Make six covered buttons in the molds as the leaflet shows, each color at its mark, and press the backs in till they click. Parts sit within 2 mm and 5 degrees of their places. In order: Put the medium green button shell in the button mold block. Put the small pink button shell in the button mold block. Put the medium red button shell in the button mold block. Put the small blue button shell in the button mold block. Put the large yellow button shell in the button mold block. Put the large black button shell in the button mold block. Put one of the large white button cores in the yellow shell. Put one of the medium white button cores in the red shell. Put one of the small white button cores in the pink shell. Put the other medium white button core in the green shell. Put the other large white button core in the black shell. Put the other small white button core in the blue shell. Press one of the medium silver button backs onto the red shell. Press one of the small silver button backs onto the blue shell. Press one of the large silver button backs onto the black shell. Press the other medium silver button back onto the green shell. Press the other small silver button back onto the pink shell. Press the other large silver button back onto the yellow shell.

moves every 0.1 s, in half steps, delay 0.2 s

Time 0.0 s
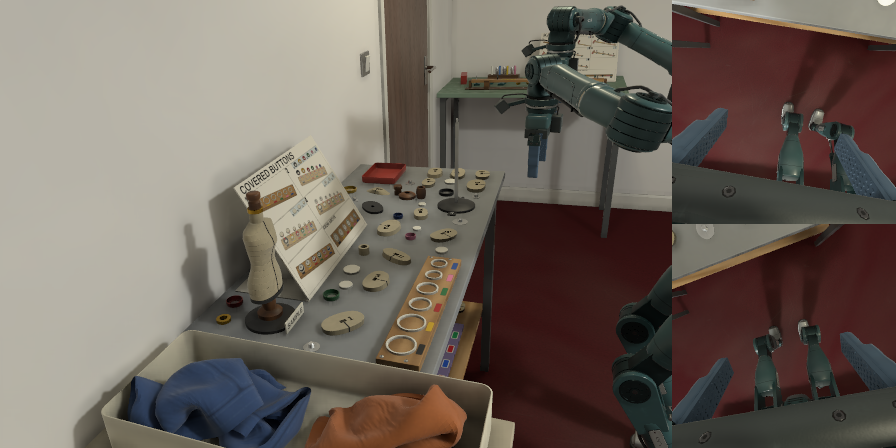C524 R642588621500600500546500589110e698543673 L610605554499600500545500589110e627562482

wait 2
B501503499
B501505497
B502508495
B502511494
B503514493
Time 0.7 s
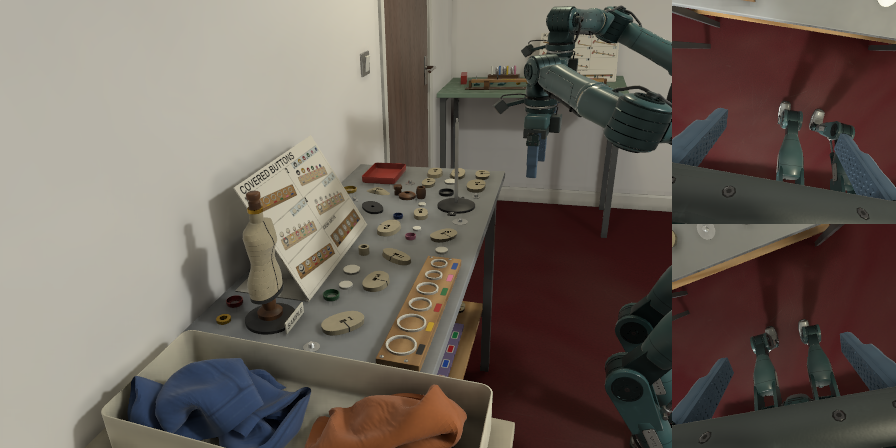C524 R642588621500600500546500589110e697543672 L609606554499600500545500589110e626562482

B504516492
B505518491
B505520490
B505522488
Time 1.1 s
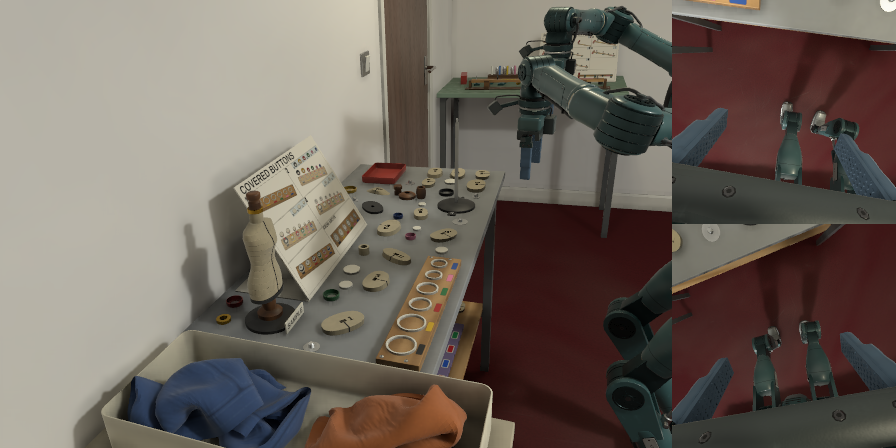C524 R639588618500600500548500588110e696543668 L605605552499600500547500588110e620562480

B506525487
B507527486
B507529485
B508530484
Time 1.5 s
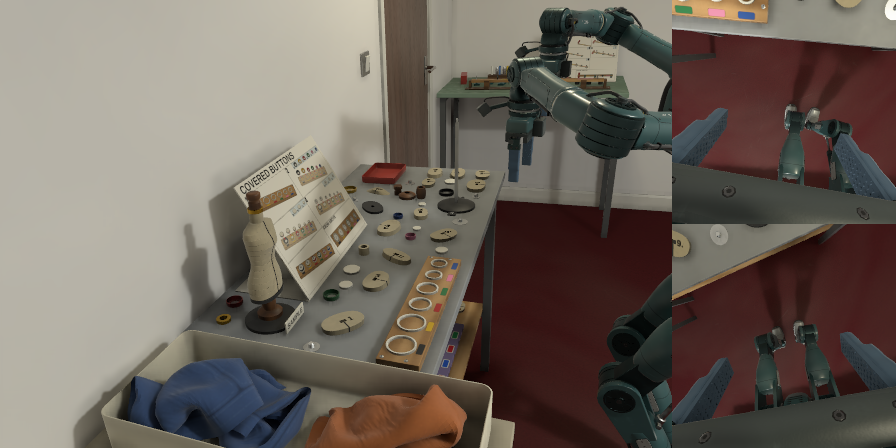C524 R634588614500600500551500586110e693543662 L598605549499600500550500586110e611562476

B508532483
B509534482
B509536482
B509537481
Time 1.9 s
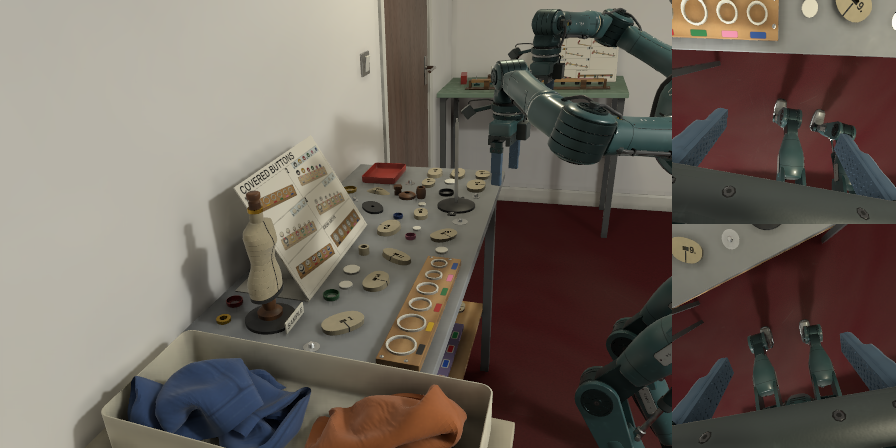C524 R628588608500600500555500583110e689543654 L588605545499600500555500584110e598562472

B509538480
B510538480
B510539480
B510540479
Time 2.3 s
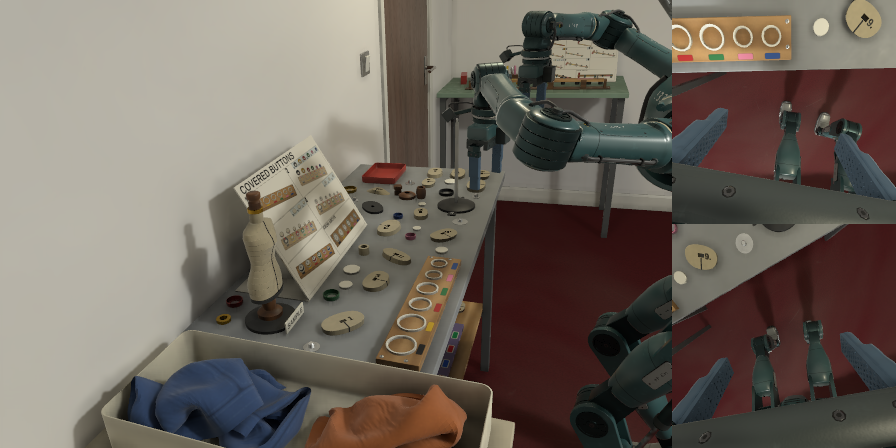C524 R620588601500600500560500580110e684543644 L576605541499600501559500581110e583562467

B510541478
B511541479
B511541479
B510540479
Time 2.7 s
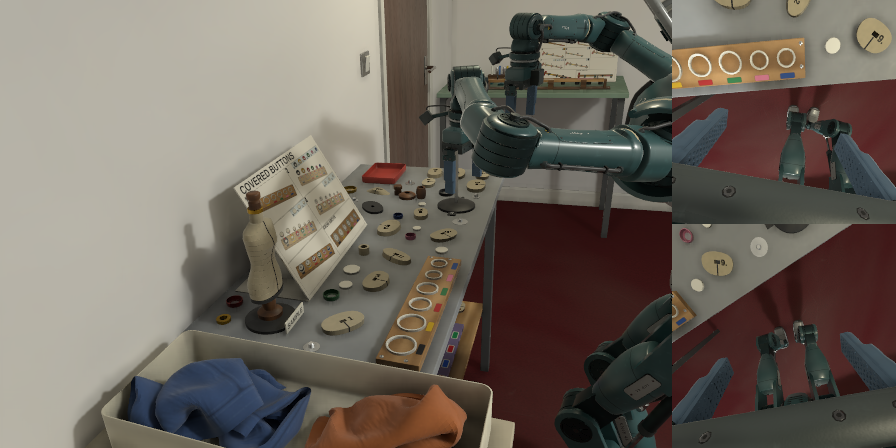C524 R610588595500600500565500576110e677543634 L563605537500600501564500577110e565562464

B510540478
B510540479
B510540479
B510539480
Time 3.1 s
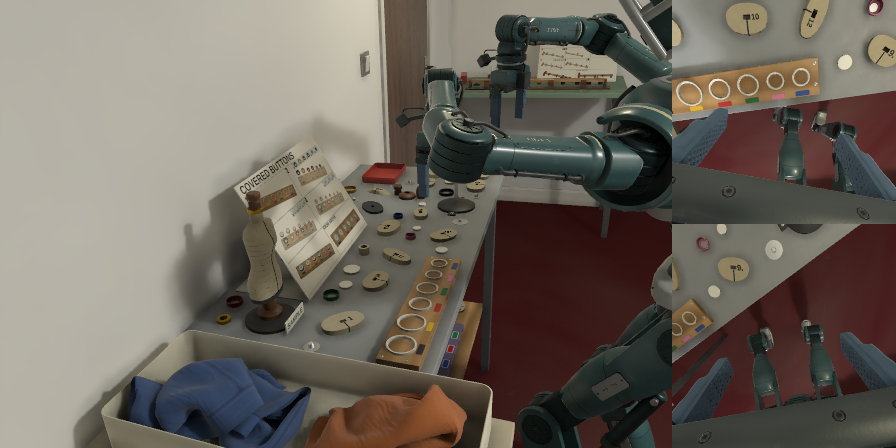C524 R602588590500600500569500572110e670543624 L552605535500600501568500573110e547562461

B510538480
B509537481
B509535482
B509534482
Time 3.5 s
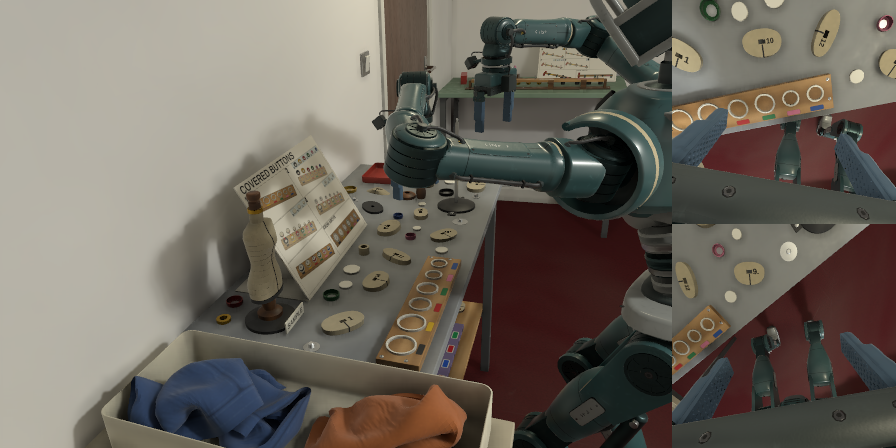C524 R591588584500600500574500568110e662543614 L537605533500600501573500568110e530562459

B508533483
B507531484
B507529485
B507527486
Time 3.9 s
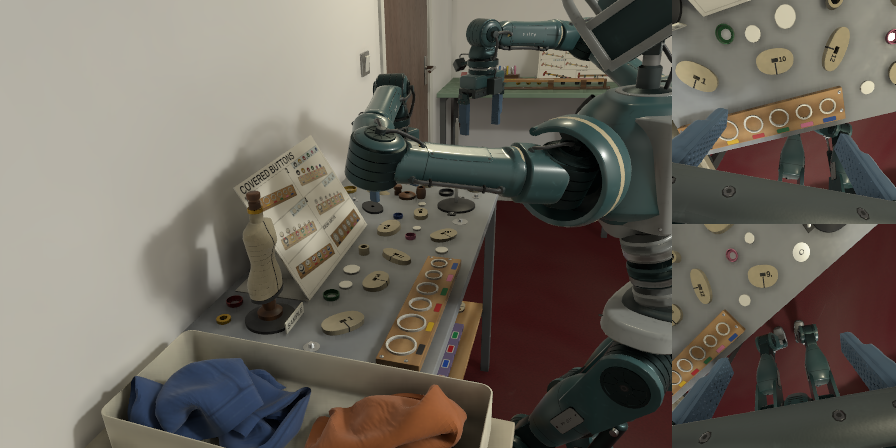C524 R582588580500600500577500564110e654543607 L526606532500600501577500564110e515562459

B507525487
B506523488
B505521489
B504518490
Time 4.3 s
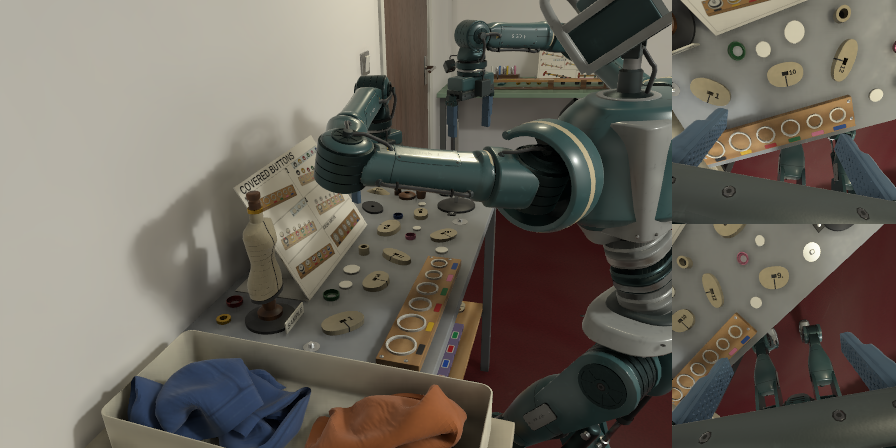C524 R576588578500600500579500561110e648543601 L518606531500600501579500562110e502562459

B504516491
B503513493
B502511495
B502508496
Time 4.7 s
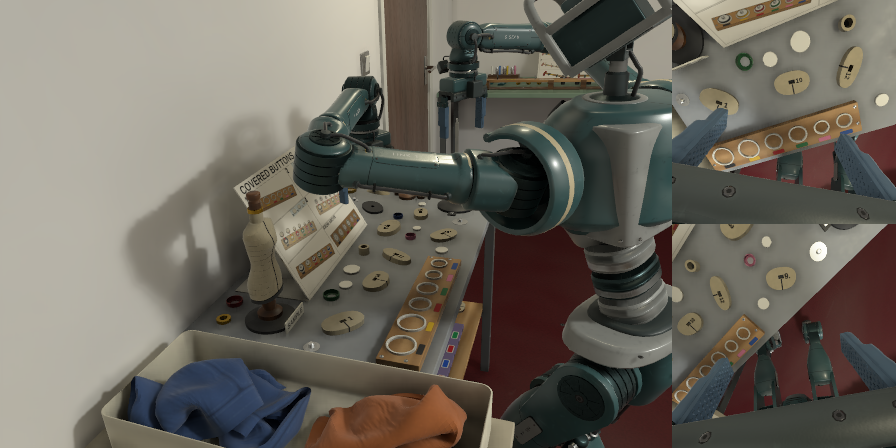C524 R571588576500600500581500558110e644543597 L511605532500600501581500559110e494562460

B502506497
hold
hold
hold
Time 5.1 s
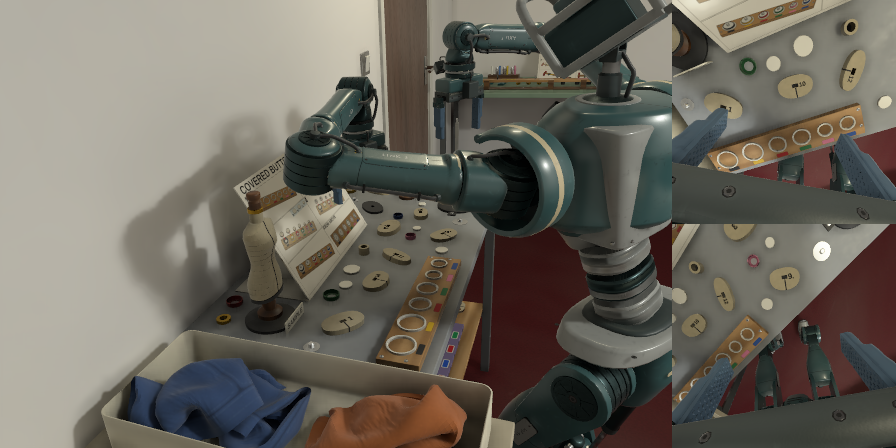C524 R569588575500600500582500557110e642543595 L509606531500600501581500558110e490562460

R490520506 L493514496500492500500
R478544513500502500500 L483532494500482500500
R462570521500504500500 L473550491500472500500
R454586529500506500460 L468560488500464500460
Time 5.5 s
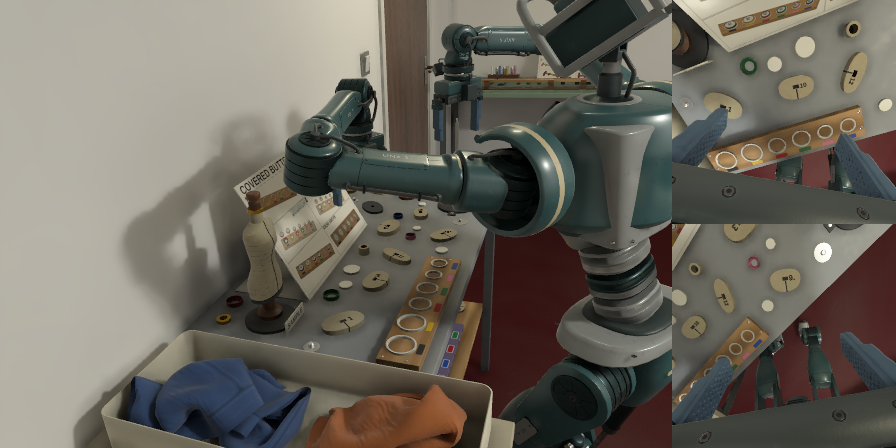C524 R568590576500600500582500557110e641543595 L508607531500600501579500561110e490562459

R451596531500506500460 L464566487500460500460
R449598530500506500460 L462570486500458500460
R449596530500506500460e455546496 L462572486500458500460
R449596530500506500460e453548492 L464572487500458500465
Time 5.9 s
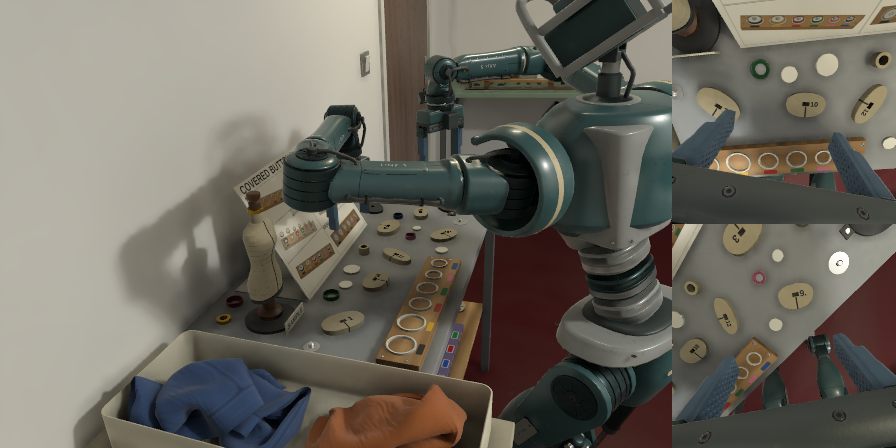C524 R560606581500600500584500554097e634552597 L502619529500600500563500577096e489567455

R451598531499506502464e453550490 L464572487500458500500
R452600530499506502500e453560488 L466572488500458500500
R454600529502506501500e457562483 L470572489500460500500
R458600526502506501500e455560478 L474568489500462500500
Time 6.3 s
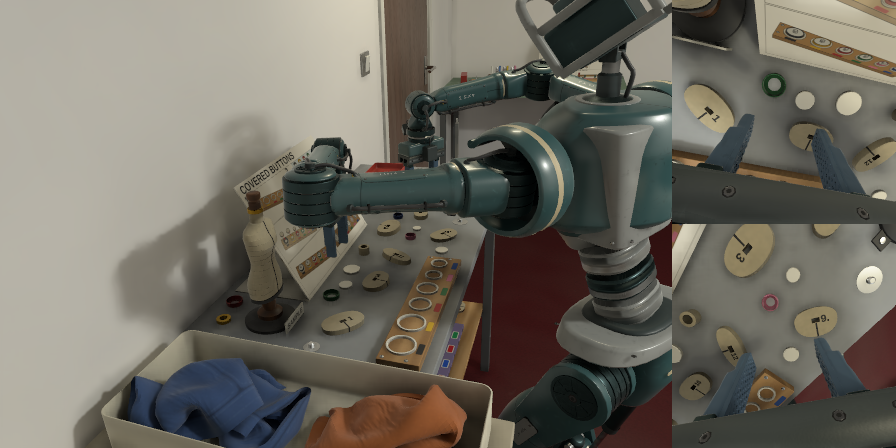C524 R548630589500600499587500550056e624563595 L493636525500600500533500594056e489573451

R470586521502506501500 L481558493500468500500
R482564513 L488546496500474500500
R491534504499502502500 L496526498
R497512501
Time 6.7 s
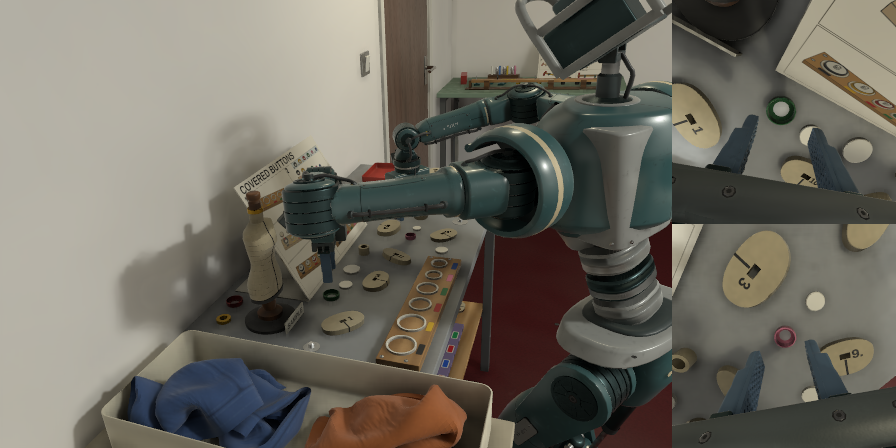C524 R540649593501600500589499547043e614576591 L488649523500600500508500600052e489577451

hold
hold
R507510495502500501500
R513522491 L500502500
R511526492 L500522496
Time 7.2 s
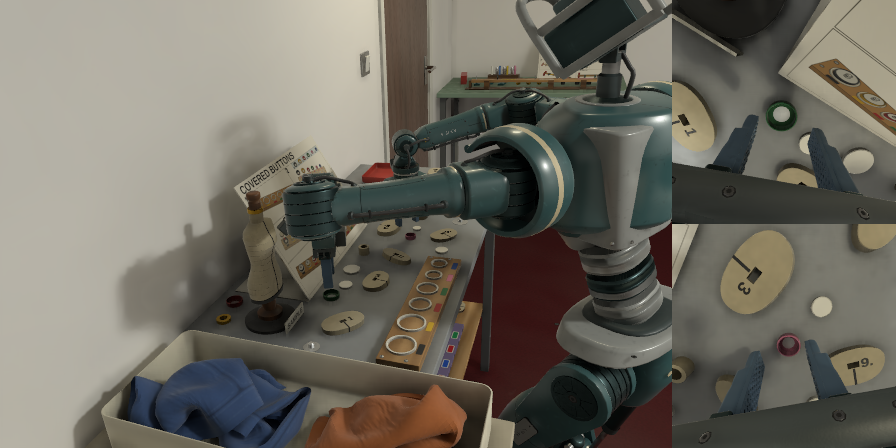C524 R540652594500600500589500546043e613579590 L488652523500600500504500600052e489578451

R504524497 L497542492499498502500e499502502
R498526499 L496546494e500508504
R500528500 L498534499e499506506
R501520498 L500522500
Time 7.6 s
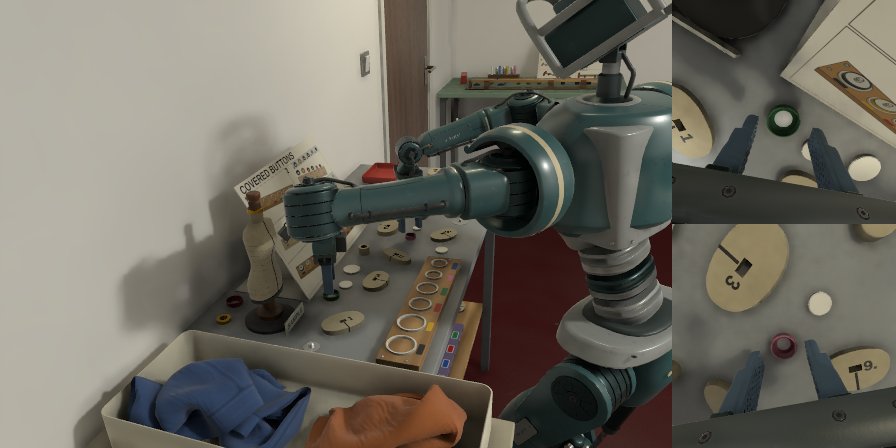C524 R541656592500600500589500546043e614580591 L488655522500600500504500600052e489579451

R500510500 L500510500
hold
hold
R500500500500500500460 L500500500501500498460
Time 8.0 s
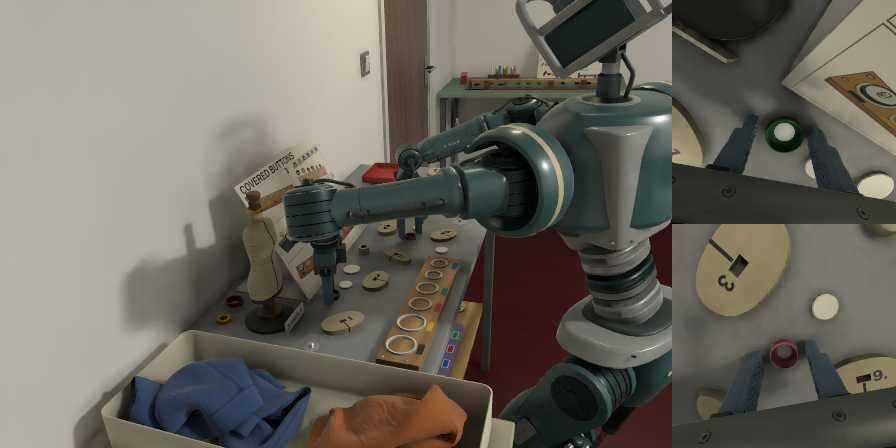C524 R541660592500600500589500546043e614583590 L488661522500600500503500600052e489580452

R500500500500500500460 L500500500500500500460
R500500500500500500461 L500500500500500500460
L502500501500500500460
hold
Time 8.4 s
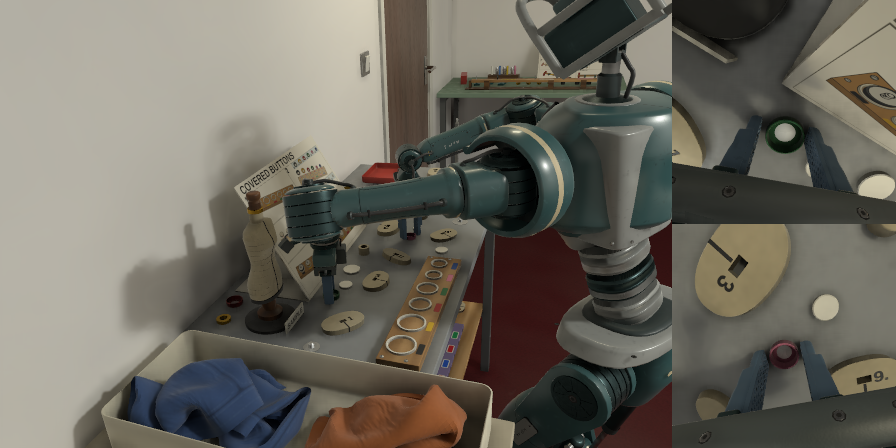C524 R541661592500600500589500546030e614583590 L488662522500600500503500600041e489580452

hold
R500498500 L500496500
R500492500 L500478500500504500500
R500486500 L502456501500506500500
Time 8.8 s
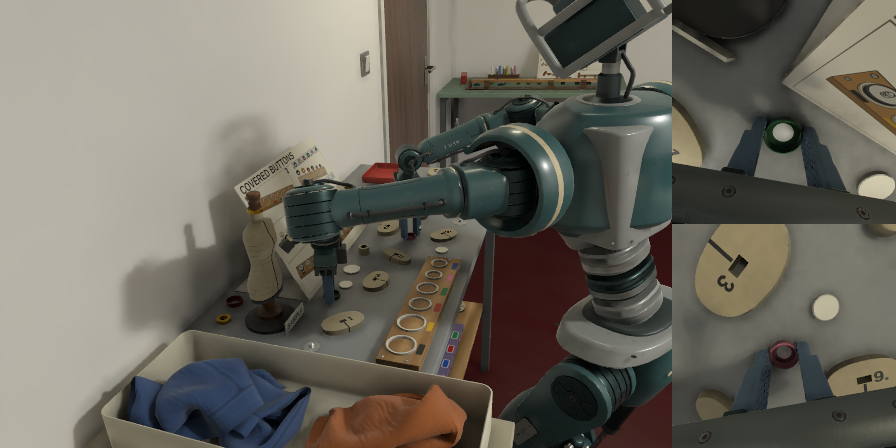C524 R541661592500600500589500546028e614583590 L488662522500600500503500600037e489580452

R500482500 L517436497500508500500
R500480500 L538426496500510500500
R500472500 L565442495500512500500
R500466500 L587468492500512500500
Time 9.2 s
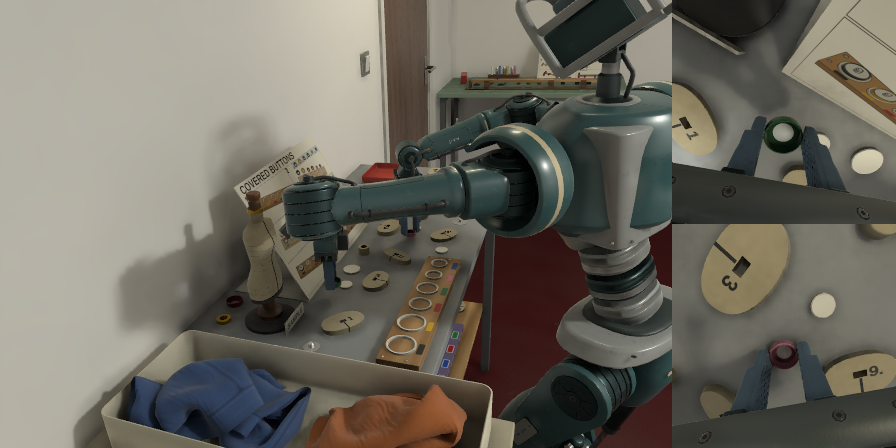C524 R541658592500600500589500546028e614581591 L490651522500600500508500600037e489578450

R500464500 L597488490498512499500
R500464500 L600498492498512499500
R500472500 L602502493500512500500
R500478500 L602502493500512500500e496496540
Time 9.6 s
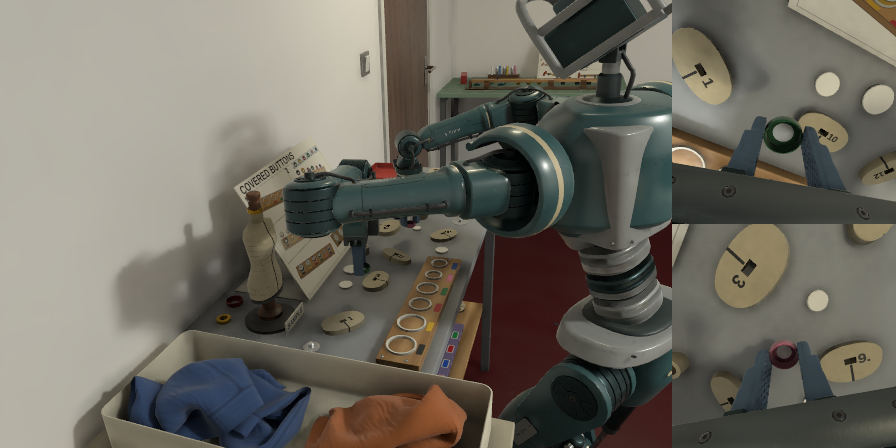C524 R541651592500600500589500546028e615578591 L509645520500600500517500599037e489576449

R500480500 L600500492500512500500e498496553
R500480500 L597502493500510500500e497498559
L581506494501508498500
R500494500 L560506496501508498500
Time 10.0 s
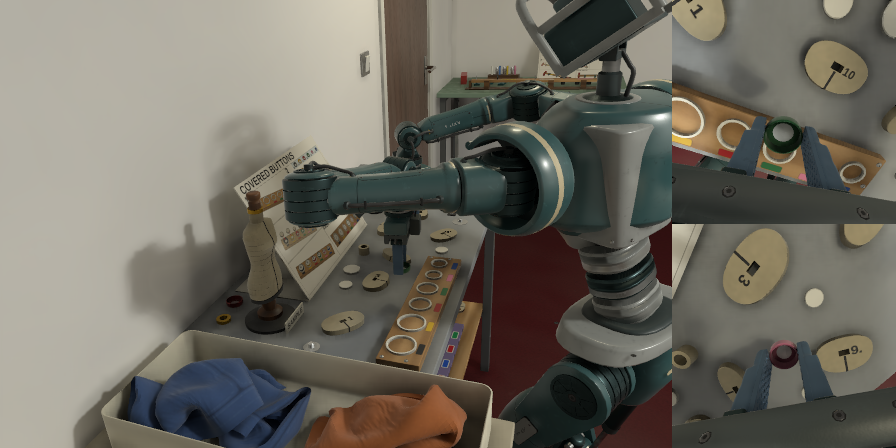C524 R541646592500600500589500546028e615575592 L528645519499600500524500597037e488575457

L532504498
hold
hold
L500500500
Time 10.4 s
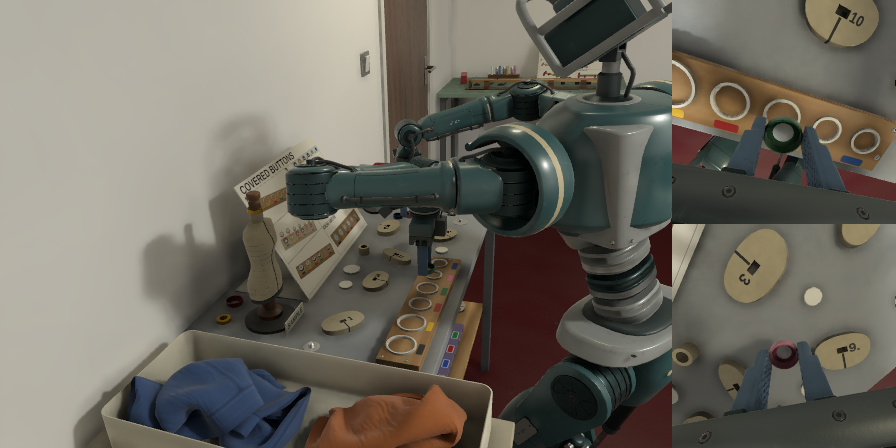C524 R541645592500600500589500546028e616574592 L541646518500600500529500596037e489576467

L500506500
L503530499
L504554497
L501550498
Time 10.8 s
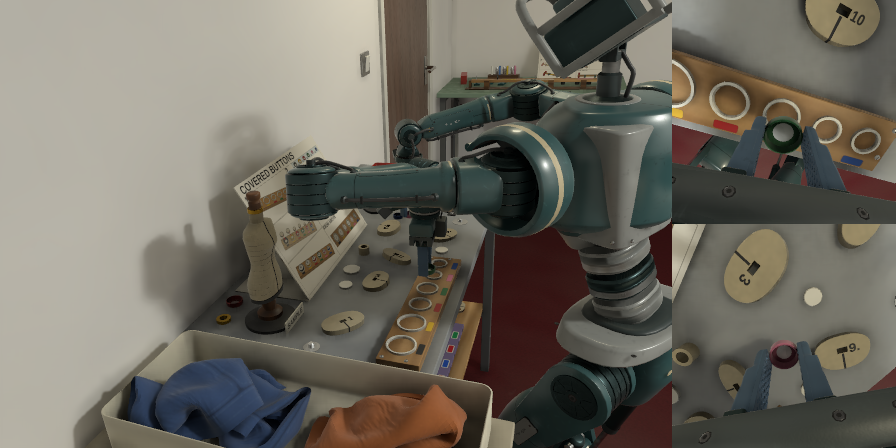C524 R541645592500600500589500546028e616574592 L541647518500600501529500596037e489577467

L500532500
L500518500
L500510500498500499510
L500504500
